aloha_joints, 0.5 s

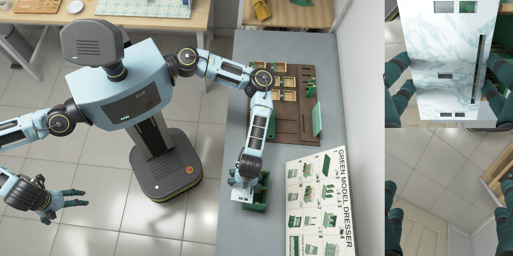R joints 45 103 -26 131 -70 99 125, 315 -355 338, 0 0 -100, 0 100 0, 112, tips 19 -66 131, 19 66 131, -19 66 131, -19 -66 131. L joints 70 52 -77 96 -103 88 94, 493 247 153, 0 0 -100, 64 77 0, 77, tips 19 46 131, 19 -47 131, -19 -47 131, -19 46 131. Torso joints 762. Base. Camera 673 15 1261, -40 13 -91, 46 88 -7
[1.216, 0.906, -1.344, 1.684, -1.795, 1.542, 1.639, 0.69, 0.019, 0.046, 0.131, 0.019, -0.047, 0.131, -0.019, -0.047, 0.131, -0.019, 0.046, 0.131, 0.794, 1.792, -0.453, 2.293, -1.217, 1.726, 2.189, 1.00, 0.019, -0.066, 0.131, 0.019, 0.066, 0.131, -0.019, 0.066, 0.131, -0.019, -0.066, 0.131, 0.762, 0.000, 0.000, 0.000]

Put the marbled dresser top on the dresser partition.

[1.218, 0.902, -1.343, 1.609, -1.791, 1.531, 1.561, 0.56, 0.019, 0.028, 0.130, 0.019, -0.021, 0.129, -0.019, -0.018, 0.129, -0.019, 0.020, 0.129, 0.793, 1.791, -0.452, 2.293, -1.218, 1.727, 2.189, 1.00, 0.019, -0.066, 0.131, 0.019, 0.066, 0.131, -0.019, 0.066, 0.131, -0.019, -0.066, 0.131, 0.762, 0.000, 0.000, 0.000]
